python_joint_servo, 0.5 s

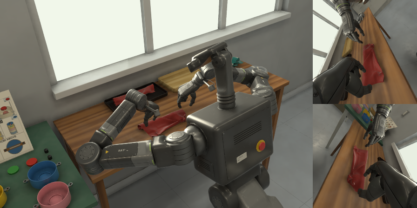R joints 84 48 -56 128 78 -76 2, 439 -96 88, 19 -5 -98, 34 94 2, 26, tips 15 19 124, 15 75 126, 6 44 74, -10 40 66, -21 39 60. L joints 86 54 -59 129 82 -71 -4, 438 119 87, 21 6 -98, -30 95 -1, 26, tips 15 -19 124, 15 -75 125, 6 -44 74, -10 -40 66, -21 -39 59. Torso joints 145. Base. Camera -550 696 937, 71 -44 -55, -56 -82 -6
right.servo_j([1.460, 0.843, -0.985, 2.243, 1.361, -1.320, 0.037])
right.gripper.move(0.026)
right.move_thumb(0.015, 0.019, 0.124)
right.move_index(0.015, 0.075, 0.126)
right.move_middle(0.006, 0.044, 0.074)
right.move_ring(-0.010, 0.040, 0.066)
right.move_little(-0.021, 0.039, 0.060)
left.servo_j([1.502, 0.945, -1.037, 2.248, 1.438, -1.245, -0.071])
left.gripper.move(0.026)
left.move_thumb(0.015, -0.019, 0.124)
left.move_index(0.015, -0.075, 0.125)
left.move_middle(0.006, -0.044, 0.074)
left.move_ring(-0.010, -0.040, 0.066)
left.move_little(-0.021, -0.039, 0.059)
torso.move(0.145)
base.move(0.000, 0.000, 0.000)

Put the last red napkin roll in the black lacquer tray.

right.servo_j([1.458, 0.830, -0.981, 2.239, 1.235, -1.371, 0.382])
right.gripper.move(0.032)
right.move_thumb(0.016, 0.014, 0.124)
right.move_index(0.015, 0.080, 0.126)
right.move_middle(0.006, 0.043, 0.074)
right.move_ring(-0.010, 0.040, 0.065)
left.servo_j([1.524, 0.940, -1.052, 2.220, 1.338, -1.268, 0.235])
left.gripper.move(0.032)
left.move_thumb(0.015, -0.014, 0.124)
left.move_index(0.015, -0.079, 0.125)
